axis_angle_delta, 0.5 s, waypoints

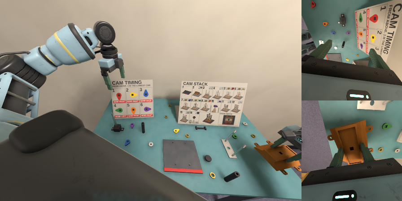R 519 -382 144, -1 0 -100, 80 61 -1, 48. L 416 404 340, 1 -1 -100, 98 17 1, 110. Base. Camera 91 39 599, 68 35 -65, 46 -89 0

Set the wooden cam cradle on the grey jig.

right position: -4.8 15.0 5.5; rotation: 0.02 0.05 -1.00 4.7; gripper: 3.7
left position: 0.0 0.0 0.0
base: 0.0 0.0 0.0
